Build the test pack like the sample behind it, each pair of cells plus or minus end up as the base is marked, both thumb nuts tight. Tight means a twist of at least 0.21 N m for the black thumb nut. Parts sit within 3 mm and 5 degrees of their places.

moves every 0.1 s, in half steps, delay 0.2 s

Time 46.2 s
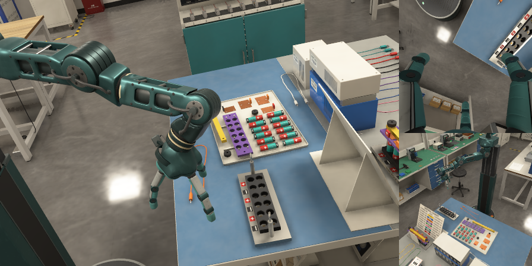C534 R468652406500600500599500512148t500416653i573542653m427542653e428574433

hold
R501502501501498499500
R510510507504492496500
R521520516511482491500
R532534527518468486500
R539542535520456481500e495564512
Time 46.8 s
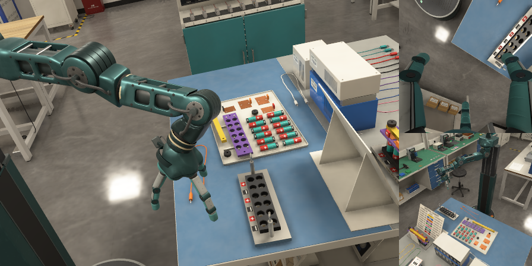C534 R470654407503600504598497518148t500416653i573542653m427542653e428577434

R540548542523448478500e487570515
R536548546523442475500e485578513
R526546545521438476500
R516538542516440477500
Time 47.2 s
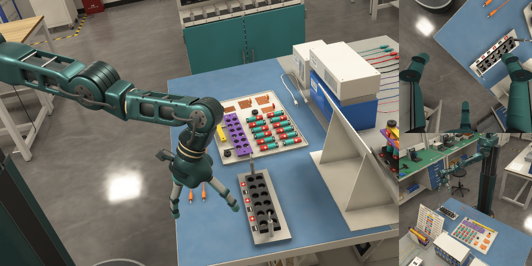C534 R477662415512597520587480545148t500416653i573542653m427542653e427587436

R508532536512446481500
R503526530508456485500
R501514520504470490500
R499508510503484494500
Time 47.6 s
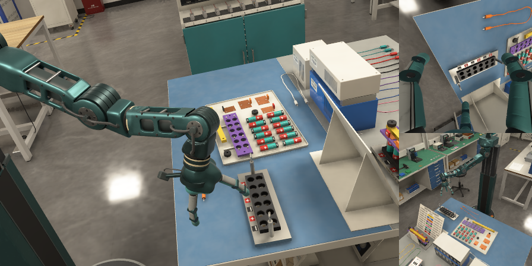C534 R481670424513592537555462575148t500416653i573542653m427542653e421604440

hold
hold
hold
hold
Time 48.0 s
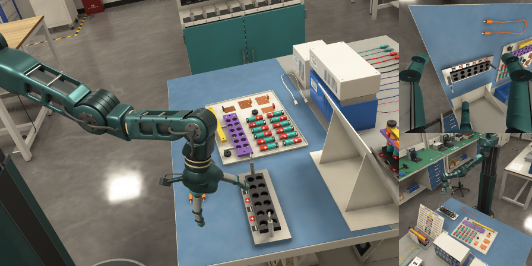C534 R480671426513591539548460578148t500416653i573542653m427542653e420607441

R496504502499494499500t500502500i498499500m502499500
R492510506500488497500t500508500i493496500m507496500
R486516509500480497500t500512500i490494500m510494500
R482520511498470496500t500510500i491495500m509495500
R474526511497460494500t500508500i491495500m509495500
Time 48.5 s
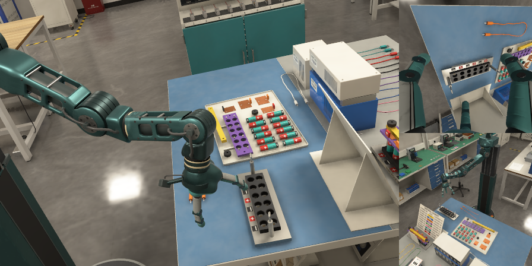C534 R480672426512591540544459580145t500419653i570540653m430540653e419609441

R467530513497454494500t500505500i491495500m509495500
R461530513494450495500t500505500i491495500m509495500
R458528513494448495500t500506500i491495500m509495500
R457528515495448493500t500507500i490495500m510495500
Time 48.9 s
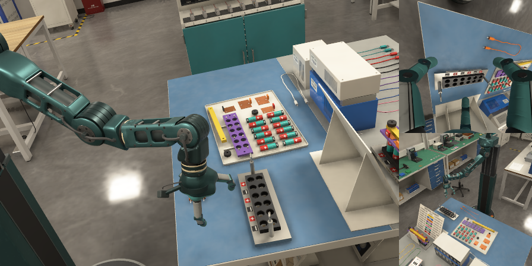C534 R473678429503592540516460590115t500432653i556532653m444532653e411621445

R458530516495448493500t500508500i490494500m510494500
R456530519494448492500t500508500i490494500m510494500
R457530521495448490500t500508500i490494500m510494500
R457530521497450492500t500508500i490494500m510494500
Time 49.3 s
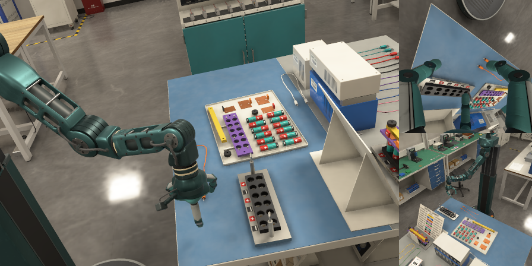C534 R464684432493593535479464591091t500441653i544526653m456526653e401632450

R460528520495452493500t500508500i489494500m511494500
R464524516495460493500t500511500i495497500m505497500
R471518511497468494500t500512500i495497500m505497500
R481512507497478497500t500512500
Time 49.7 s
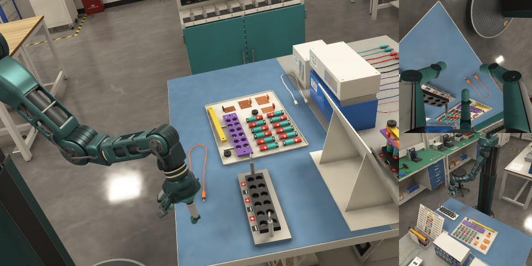C534 R455690436487595528446469578065t500452653i532519653m468519653e390640454

R488508505497484497500t500503499i493496498m507496498
Rt500511497i484491494m516491494
Rt500504499i498499499m502499499
R500500500t500502501i506503502m494503502
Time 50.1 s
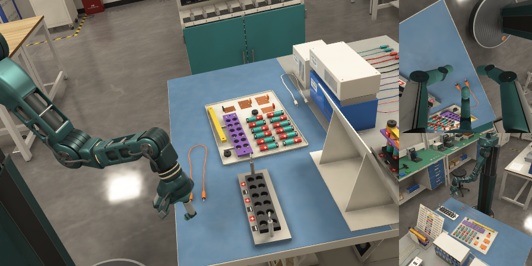C534 R451693437485596524434473570049t500463652i526515652m474515652e386642456

hold
hold
B500500505
B500500514
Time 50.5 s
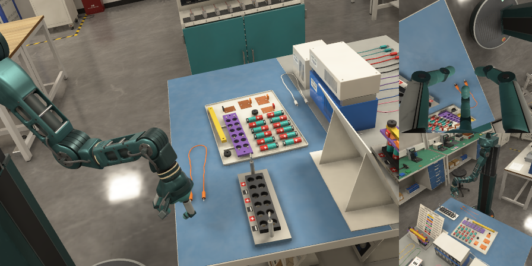C534 R451693437485596524434473570049t500467653i528516652m472516652e386642456

B500500526
B500500536
R500500503 B500500545
B500500554
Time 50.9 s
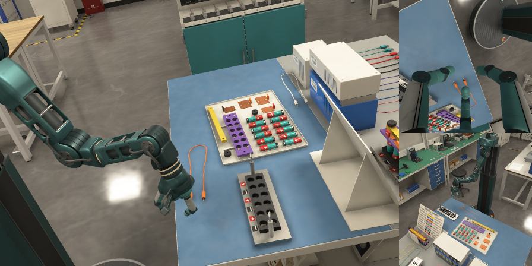C534 R452693443484596523430473566050t500467653i529517653m471517653e386642459

R500500503 B500500562
B500500568
R499500501500498500500 B500500574
B500500578
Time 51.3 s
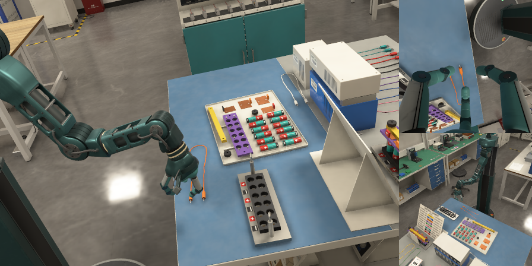C534 R454693463481596520421473554050t500467653i529517653m471517653e386642469

B500500581
B499500583
B499500583
B500500583
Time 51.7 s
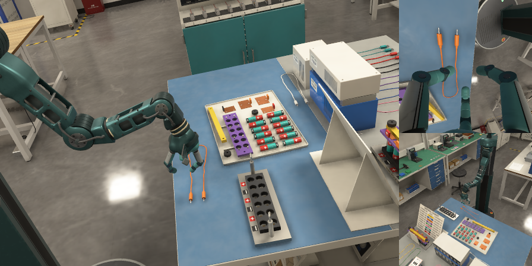C534 R451693492476596515410473534050t500467653i529517653m471517653e384642482

B500500580
R501500501 B500500577
B500500572
B500500566
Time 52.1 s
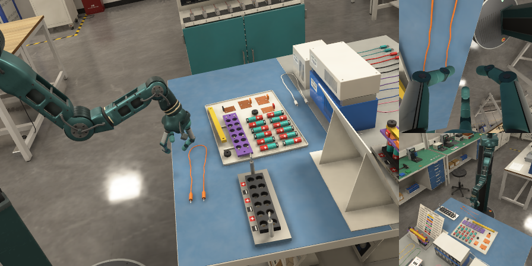C534 R441693519473596509405473512050t500467653i529517653m471517653e378642494

B500500558
B500500549
R500500497 B500500541
B500500531
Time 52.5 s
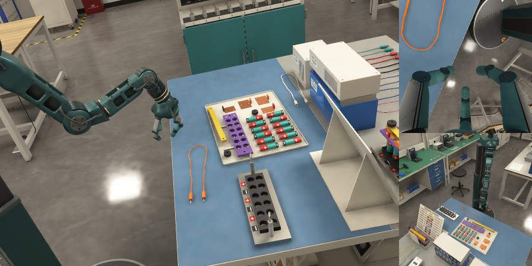C534 R429693539472596504404473494050t500467653i529517653m471517653e372642502

R501500499 B500500521
R501500499500502500500 B500500510
R503500497 B504500497
B513500482
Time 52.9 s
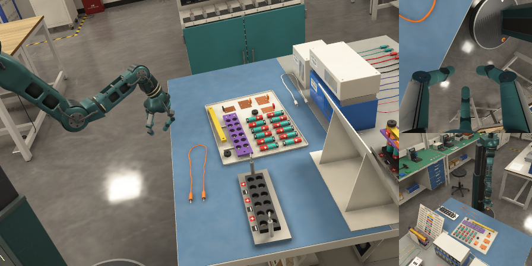C534 R423693547472596502405473486050t500467653i529517653m471517653e370642505

B525499466
B536498452
R507504507 B545498441
B552497434
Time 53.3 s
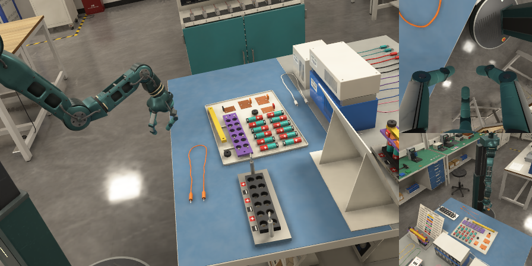C534 R431692546473596504404473493050t500467653i529517653m471517653e378642509

B556496427
B557496425
R501500496 B555496430
R500500497 B550497437
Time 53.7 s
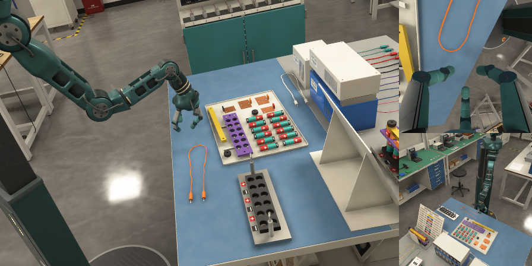C534 R459693543474596509405473512050t500467653i529517653m471517653e399642517

B543498446
B533498458
B522499471
R494496497 B510499488
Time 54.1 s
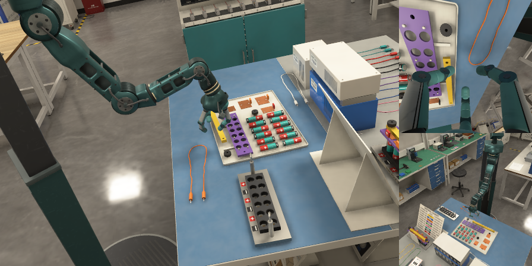C534 R482693536475596513408472529050t500467653i529517653m471517653e417642520

R494496500
hold
hold
hold
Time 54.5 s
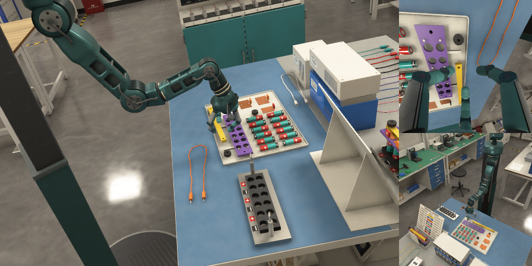C534 R486693534476596514409472532050t500467653i529517653m471517653e419642521

hold
hold
hold
hold
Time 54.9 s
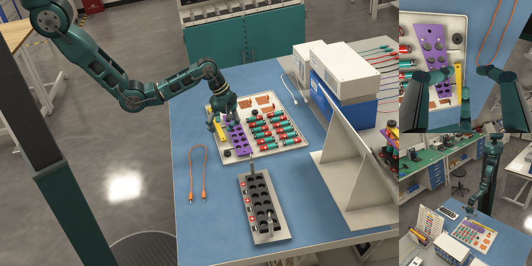C534 R486693534476596514409473532050t500467653i529517653m471517653e419642521

hold
hold
R496508502499498501500 B500500500
R489518501499494501500
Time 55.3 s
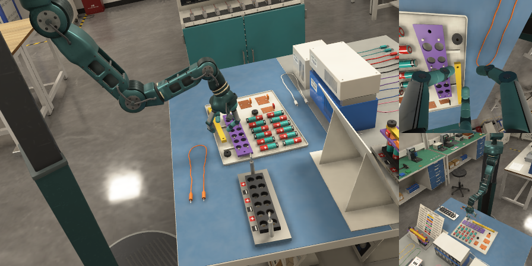C534 R486693534476596514409473532050t500467653i529517653m471517653e419642521

R479530502497488503500
R473536503496486504500
R470538503496484504500
R473536503496486504500
